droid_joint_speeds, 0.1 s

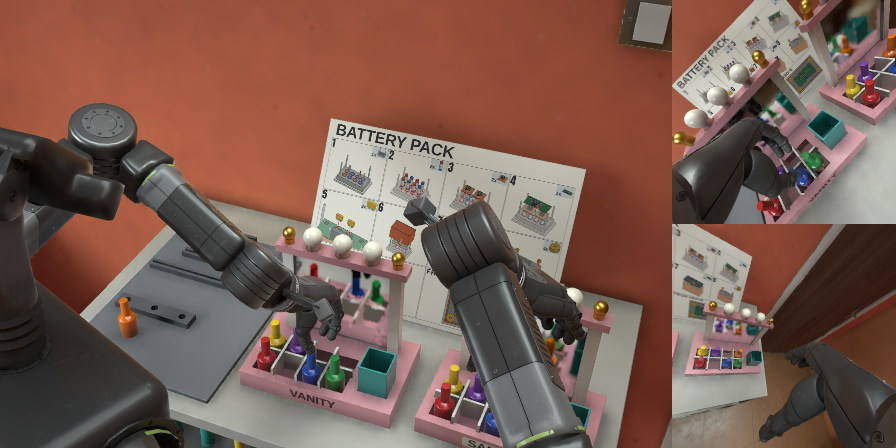R joints 105 63 -73 117 -107 98 -116, 459 -293 343, -1 0 -100, 96 -26 0, 96, tips 15 -12 123, 21 106 124, 4 106 125, -13 107 122, -28 104 102. L joints 99 24 -110 113 48 -78 106, 474 42 120, 3 -2 -100, -99 -11 -3, 27, tips 15 -26 125, 24 -67 126, 7 -68 125, -10 -40 66, -22 -40 59. Torso joints 266. Camera -201 -626 1039, 59 55 -59, 68 -73 -1

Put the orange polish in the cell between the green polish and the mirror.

[-0.01, 0.01, 0.00, 0.00, -0.01, -0.01, 0.00, 0.00, 0.000, 0.000, 0.000, 0.000, 0.000, 0.000, 0.000, 0.000, 0.000, 0.000, 0.000, 0.000, 0.000, 0.000, 0.000, 0.10, 0.71, -0.19, 0.56, -0.17, 0.14, -0.18, 0.72, 0.000, 0.000, 0.000, 0.000, 0.000, 0.000, 0.000, 0.000, 0.000, 0.000, 0.000, 0.000, 0.000, 0.000, 0.000, 0.003]
